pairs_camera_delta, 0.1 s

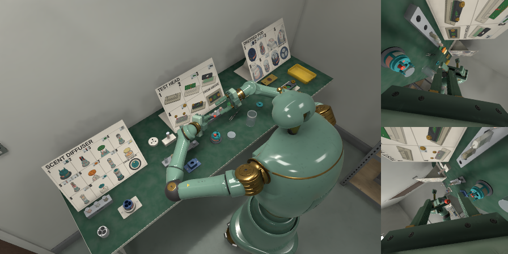R 167 -108 1434, -83 56 0, 44 64 63, 64. L 97 -46 1387, 57 -39 72, -4 -89 -45, 13. Base. Camera 2090, -6 -60 -79

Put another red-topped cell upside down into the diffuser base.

R: position x=+10 y=-5 z=+16 rotation rx=+7.4 ry=-2.5 rz=-5.5 | L: position x=+8 y=+5 z=+1 rotation rx=-1.3 ry=-3.9 rz=+8.8 grip=-6 | base forward=+0 left=+0 turn_left=+0.0
